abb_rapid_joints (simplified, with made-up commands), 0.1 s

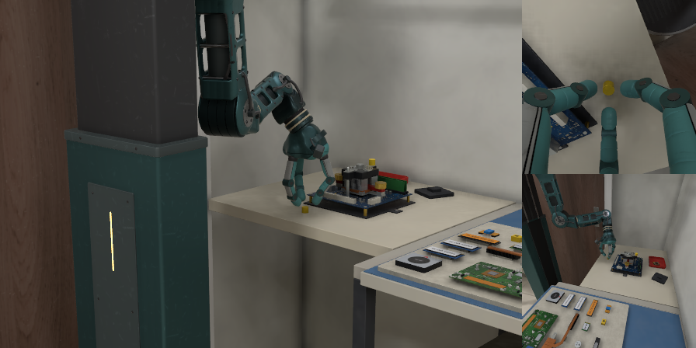R joints -21 0 99 -40 -94 -100, 389 43 34, 0 1 -100, -43 90 1, 30, tips 0 -24 152, 20 12 152, -20 12 152. Torso joints 768. Base. Camera -990 -1037 496, 73 64 -23, 66 -75 -1
MoveAbsJ [-20.8,-0.2,99.3,-39.6,-93.8,-99.5], v10, fine, tool0;
g_MoveTo 30.3;
Set_thumb [0.0,-23.7,152.2];
Set_index [20.0,11.6,152.2];
Set_middle [-20.3,11.7,152.3];
Set_torso [767.9];
Set_base [0.0,0.0,0.0];

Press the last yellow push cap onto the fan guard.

MoveAbsJ [-20.7,-0.2,99.3,-39.6,-93.8,-99.6], v10, fine, tool0;
g_MoveTo 30.7;
Set_thumb [0.0,-23.7,152.0];
Set_index [20.1,11.2,152.2];
Set_middle [-19.9,12.1,152.4];
